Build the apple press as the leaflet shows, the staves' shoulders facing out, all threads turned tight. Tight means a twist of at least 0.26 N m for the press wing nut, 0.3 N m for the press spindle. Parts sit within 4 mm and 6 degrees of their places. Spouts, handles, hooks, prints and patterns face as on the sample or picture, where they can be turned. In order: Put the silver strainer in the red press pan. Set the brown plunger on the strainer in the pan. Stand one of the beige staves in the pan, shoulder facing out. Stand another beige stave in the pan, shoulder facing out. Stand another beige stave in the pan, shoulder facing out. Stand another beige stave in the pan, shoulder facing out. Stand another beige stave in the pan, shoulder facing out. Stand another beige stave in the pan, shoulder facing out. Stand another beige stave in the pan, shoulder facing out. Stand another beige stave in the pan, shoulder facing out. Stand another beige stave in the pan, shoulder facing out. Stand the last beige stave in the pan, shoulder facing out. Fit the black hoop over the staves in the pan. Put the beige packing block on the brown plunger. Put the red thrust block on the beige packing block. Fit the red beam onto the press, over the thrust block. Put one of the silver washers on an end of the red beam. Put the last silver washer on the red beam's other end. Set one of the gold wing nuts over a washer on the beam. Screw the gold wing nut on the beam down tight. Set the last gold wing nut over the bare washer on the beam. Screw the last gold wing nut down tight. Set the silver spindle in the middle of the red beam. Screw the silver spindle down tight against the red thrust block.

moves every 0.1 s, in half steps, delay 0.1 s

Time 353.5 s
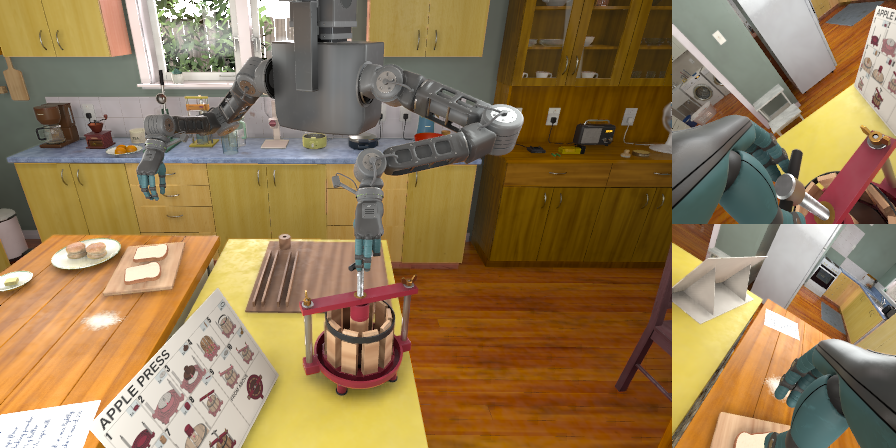C526 R356623560500600500486500401036t515522624i524572626m506572625r490540566e386587669 L515625462500600500509500600042t515482624i524425625m506425625r490460566e603560513

L499500498498572501500i500501500
L496500498501572502500
L496500498501570502500
L497498497498566501500
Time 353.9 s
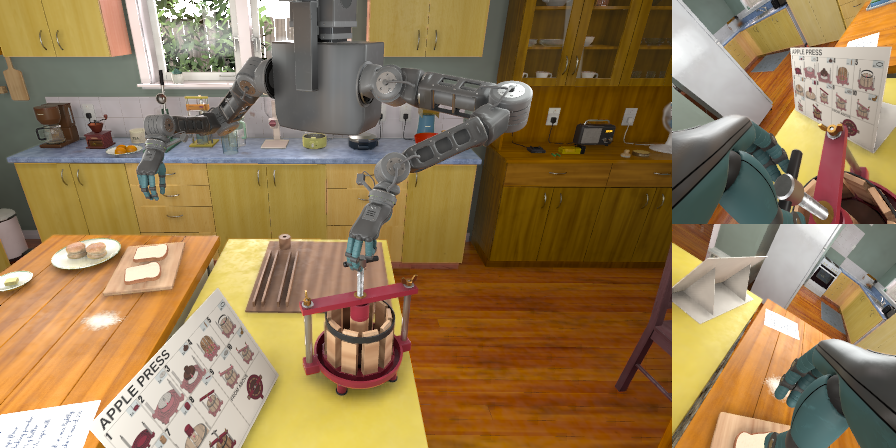C526 R356623560500600500486500401036t515522624i524572626m506572625r490540566e386587669 L515625461500600501559499581042t515482624i524425625m506425625r490460566e608546516

L499498498498560501500i500501500
L499500498500558500500
L496500498500558500500i500502500
L497500500500560500500
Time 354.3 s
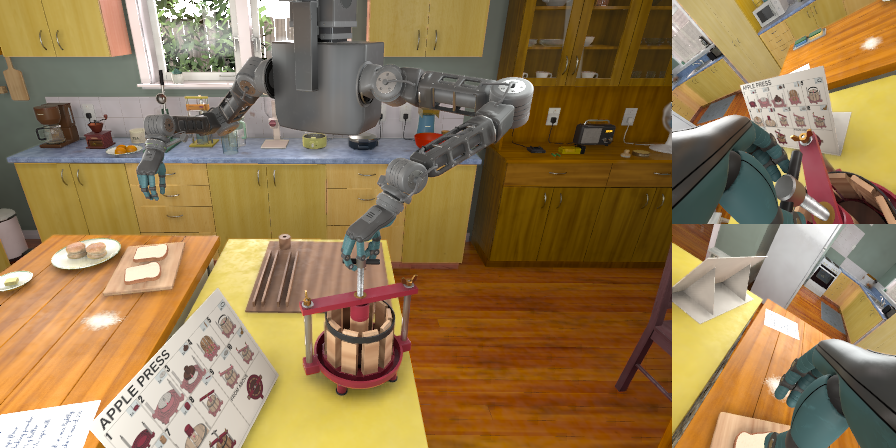C526 R356623561500600500486500401036t515522624i524572626m506572625r490540566e386587669 L515625461500600500588500548042t515482624i523425625m506425625r490460566e608544516

L496500501500564500500
L496500501500570500500t499499500
L496500501500572500500i501501500
L496500501500568500500t499498500e469550476
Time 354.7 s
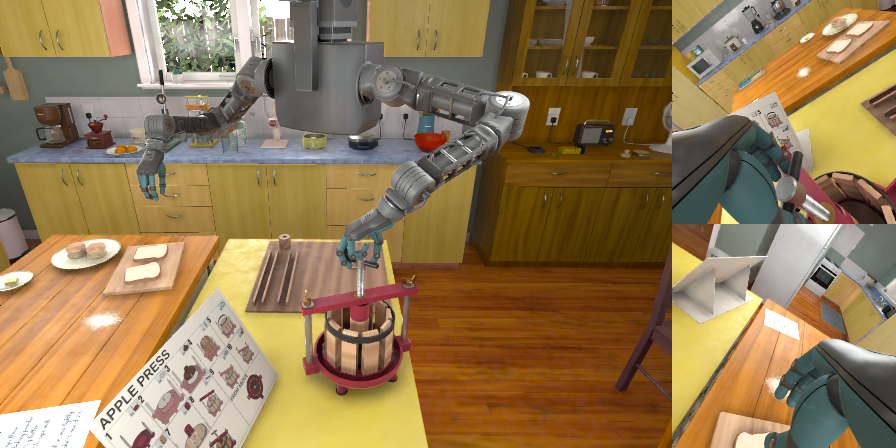C526 R356623561500600500486500401036t515522624i524572626m506572625r490540566e386587669 L514625461500600500600501501042t516483624i523426626m506425625r490460566e606552514

L497498503500544500500
hold
Lt499497500
L502500499500496500500i500500499
